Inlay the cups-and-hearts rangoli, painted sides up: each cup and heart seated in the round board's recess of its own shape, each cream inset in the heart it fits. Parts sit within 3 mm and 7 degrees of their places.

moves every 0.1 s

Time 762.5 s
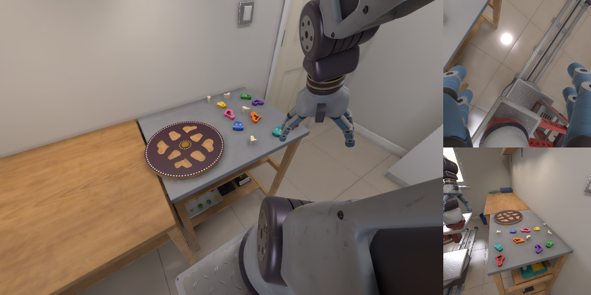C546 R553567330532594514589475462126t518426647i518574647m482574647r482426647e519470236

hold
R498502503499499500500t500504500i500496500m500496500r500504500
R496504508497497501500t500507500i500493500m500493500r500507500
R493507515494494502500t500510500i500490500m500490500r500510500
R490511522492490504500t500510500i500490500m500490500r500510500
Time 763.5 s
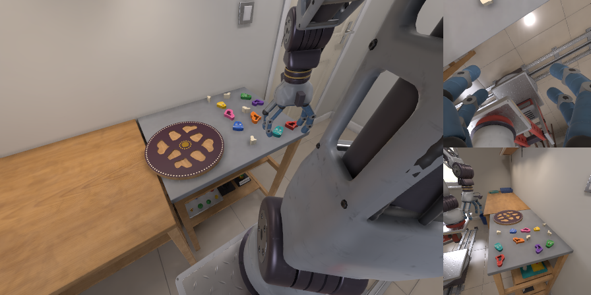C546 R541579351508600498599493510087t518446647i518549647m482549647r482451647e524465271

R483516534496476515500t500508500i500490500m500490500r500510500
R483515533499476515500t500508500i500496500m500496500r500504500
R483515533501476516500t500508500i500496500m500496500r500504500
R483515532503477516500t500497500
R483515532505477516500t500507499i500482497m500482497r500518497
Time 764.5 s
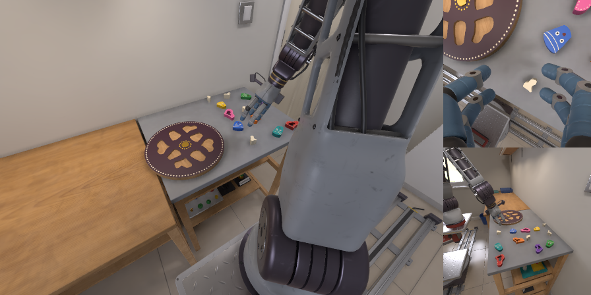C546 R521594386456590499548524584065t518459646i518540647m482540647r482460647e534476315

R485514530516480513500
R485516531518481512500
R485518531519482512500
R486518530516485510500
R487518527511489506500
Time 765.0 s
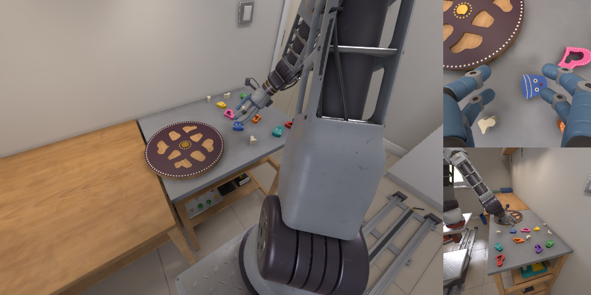C546 R513603403438578507515503599065t518459646i518540647m482540647r482460647e538487332

R489516520506494503500
R493513512
R497508506501499500500
hold
R500500501500500500500
hold
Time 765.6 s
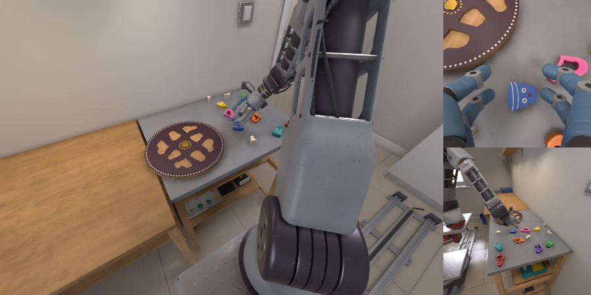C546 R510607408436577507511500599065t518459646i518540647m482540647r482460647e538492339

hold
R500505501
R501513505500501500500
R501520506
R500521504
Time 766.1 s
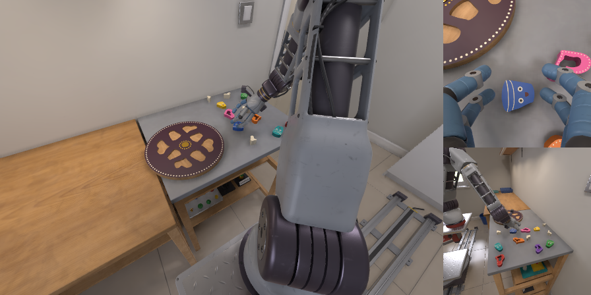C546 R511613410436577507512500599065t518459646i518540647m482540647r482460647e538495342

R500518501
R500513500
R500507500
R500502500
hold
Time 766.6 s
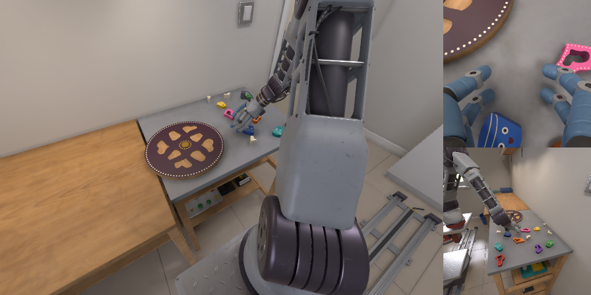C546 R511618410436577508512500599065t518459646i518540647m482540647r482460647e539499345

hold
hold
hold
R500494500t500499500i500501500m500501500r500499500
R500487500500501500500
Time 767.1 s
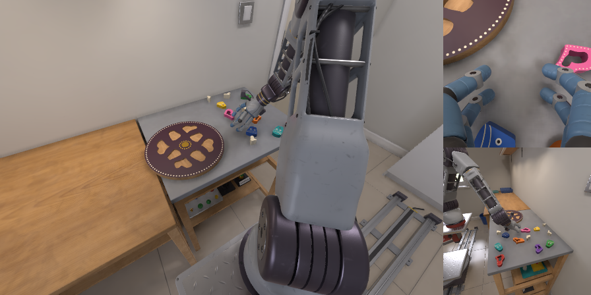C546 R511616410436577508512500599065t518459646i518541647m482541647r482459647e539498345

R503481498500506500500
R507480496500513500500
R513481493500521500500
R518486490500526500500
R522492488500529500500
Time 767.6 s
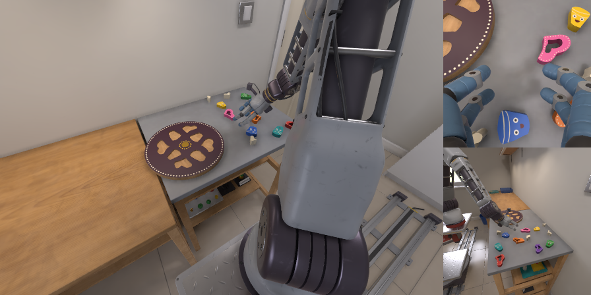C546 R517607407442576529544500590066t518458646i518541647m482541647r482459647e539488333

R523498487500528499500
R521501488500524499500
R517503489500519500500
R512506492499513500500
R509508495499507499500
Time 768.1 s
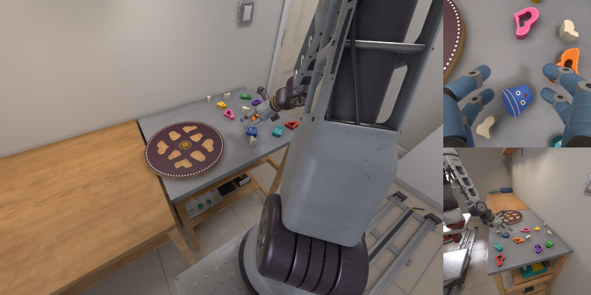C546 R526609403456577547573501568066t518458646i518541647m482541647r482459647e540482324

R504506497
hold
hold
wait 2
R500506500501500500500
R500513500501500501500
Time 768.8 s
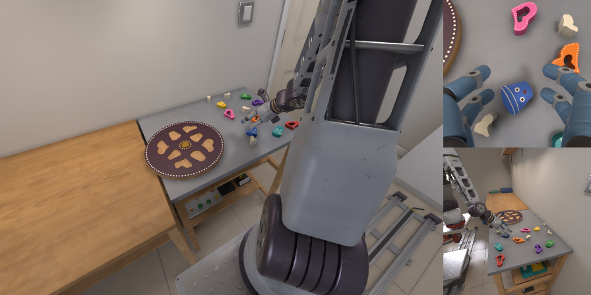C546 R527611402457577548574500567066t518458646i518541647m482541647r482459647e540482325

R499517499
R499516499
R500512500
R500508500
hold
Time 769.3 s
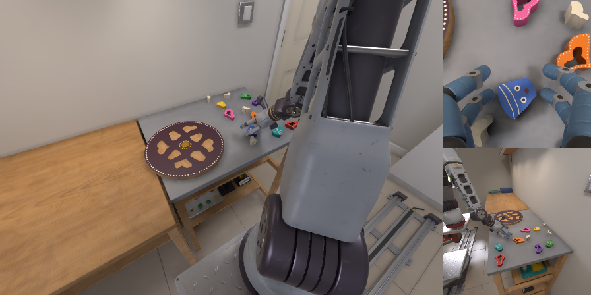C546 R527618402456576548574500567066t518458646i518541647m482541647r482459647e542487331

hold
hold
Rt500504500i500496500m500496500r500504500
Rt500505500i500495500m500495500r500505500
Rt500505500i500495500m500495500r500505500
Rt500505500i500495500m500495500r500505500
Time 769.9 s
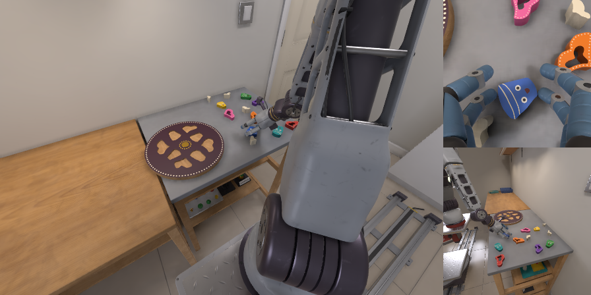C546 R527618402456576548574500567058t518463646i518537647m482537647r482463647e542487331

Rt500504499i500493499m500493499r500507499
Rt500515497i500478495m500478495r500522495
Rt500524493i500466488m500465488r500535488
Rt500498501i500505501m500499500r500501500
hold
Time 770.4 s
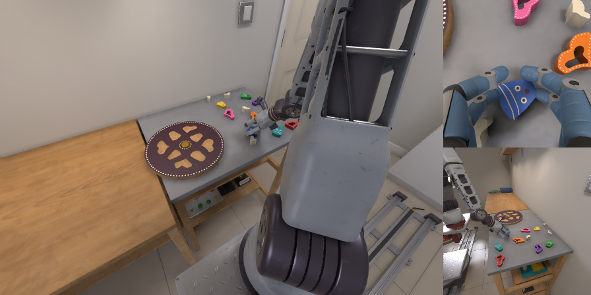C546 R527618402456576548574500567014t518482643i518512640m482533646r482467646e542487331

Rt500485504m500500501r500500501
R500496500501500500500
R500490500502500499500r500502500
R496482499m500498500r500503500
R489476498500500498500
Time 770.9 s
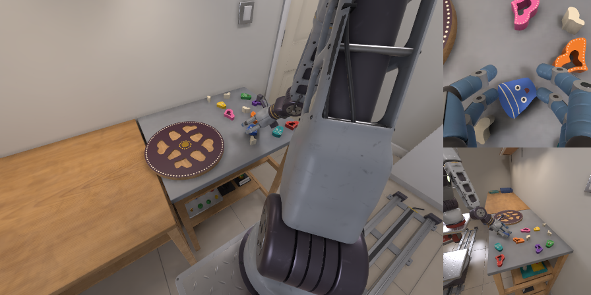C546 R526614402457576549574498567050t518467647i518533646m482535647r482465647e541484328

R479476497497501496500m500497499
R468482496492504494500r500503499
R461488496490507492500m500496499r500504499
R459494496491508492500
R459497495494508492500
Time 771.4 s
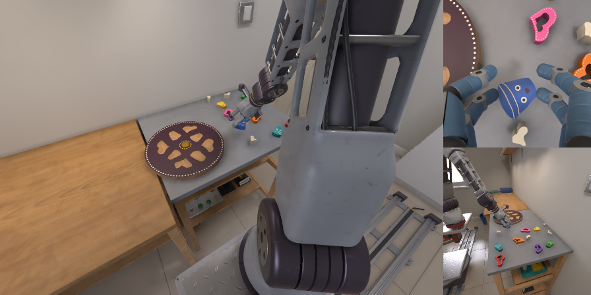C546 R510606400470586542579498561050t518467647i518533646m482535647r482466647e526477318

R460499494497509493500
R461499493501510494500m500496500r500504499
R461500493503510496500
R467499493504509498500m500495500r500505499
R477499495503506500500
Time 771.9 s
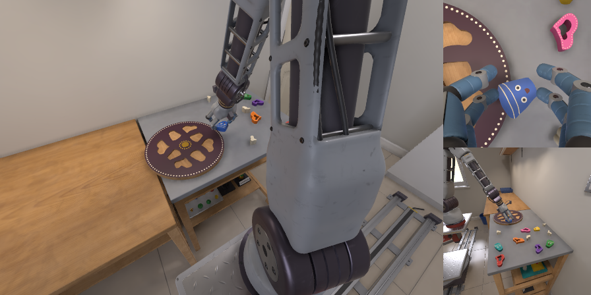C546 R490606396486587547588489547050t518467647i518533646m482535647r482466646e513475313

R484499498503504502500
R486499498503502502500m500494499
R488499497503502502500e496500497
R488500497503502502500e494497502
R487499498503503502500
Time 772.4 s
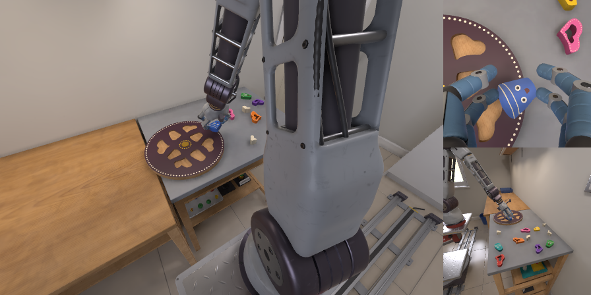C546 R483605395486584552590489541050t518467647i518533646m482534647r482466646e509475312

R480505496504505504500r500506499
R473500492506507508500
R466504492506505510500m500494498
R467507493504503510500m500493498
R474510495502501507500
